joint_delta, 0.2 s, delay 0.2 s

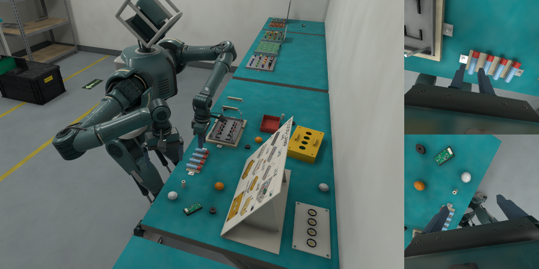R joints 134 101 -117 134 -85 106 -92, 272 -383 153, 1 0 -100, -78 -62 -1, 110. L joints 105 -9 -111 95 -76 66 -81, 326 -113 57, 0 -1 -100, 3 -100 1, 30. Torso joints 335. Base. Camera 644 -1100 826, -25 78 -57, 95 32 2

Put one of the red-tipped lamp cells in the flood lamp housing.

L497490483494498480501500
